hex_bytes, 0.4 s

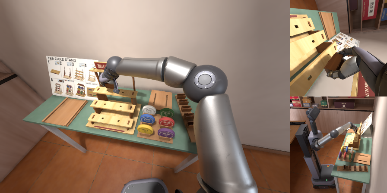R -191 337 430, 8 87 49, -99 1 16, 54, tips 13 6 105, 20 72 105, 6 72 105, -9 36 47. Base. Head -5 45. Camera 558, 0 71 71, 100 0 0

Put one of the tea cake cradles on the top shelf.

8689469387FA7FA81B83E800800800800800800800800800800800800800800800800800
